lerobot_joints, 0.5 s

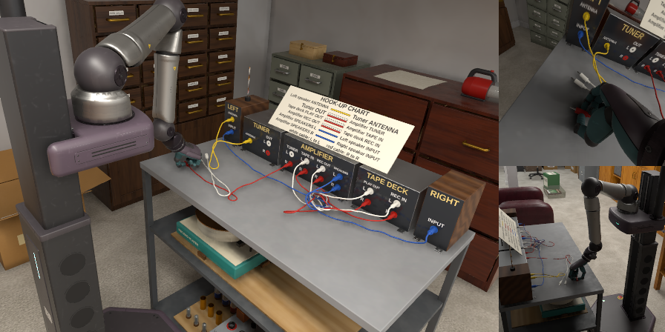R joints -28 73 1 116 17 -49 28, 432 179 -6, 5 25 -97, 98 -19 0, 0, tips 18 35 105, 19 56 106, 7 44 73, -10 40 65, -22 39 58. Torso joints 820. Base. Camera -348 -902 697, 64 62 -46, 72 -69 6
{"j1.pos": -27.8, "j2.pos": 73.5, "j3.pos": 0.5, "j4.pos": 115.8, "j5.pos": 17.4, "j6.pos": -48.7, "j7.pos": 27.6, "grip.pos": 0, "thumb_x.pos": 18.3, "thumb_y.pos": 34.7, "thumb_z.pos": 104.7, "index_x.pos": 18.8, "index_y.pos": 56.3, "index_z.pos": 106.2, "middle_x.pos": 6.6, "middle_y.pos": 43.8, "middle_z.pos": 73.1, "ring_x.pos": -10.2, "ring_y.pos": 40.0, "ring_z.pos": 64.9, "little_x.pos": -21.5, "little_y.pos": 38.9, "little_z.pos": 58.4, "t1.pos": 820.5, "forward.pos": 0.0, "left.pos": 0.0, "turn_left.pos": 0.0}

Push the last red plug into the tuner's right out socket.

{"j1.pos": -27.8, "j2.pos": 72.3, "j3.pos": 0.5, "j4.pos": 116.6, "j5.pos": 17.5, "j6.pos": -48.3, "j7.pos": 27.5, "grip.pos": 0, "thumb_x.pos": 19.1, "thumb_y.pos": 48.8, "thumb_z.pos": 97.6, "index_x.pos": 21.1, "index_y.pos": 42.1, "index_z.pos": 98.7, "middle_x.pos": 6.6, "middle_y.pos": 43.9, "middle_z.pos": 67.1, "ring_x.pos": -10.0, "ring_y.pos": 40.0, "ring_z.pos": 58.9, "little_x.pos": -20.1, "little_y.pos": 39.9, "little_z.pos": 54.3, "t1.pos": 820.3, "forward.pos": 0.0, "left.pos": 0.0, "turn_left.pos": 0.0}
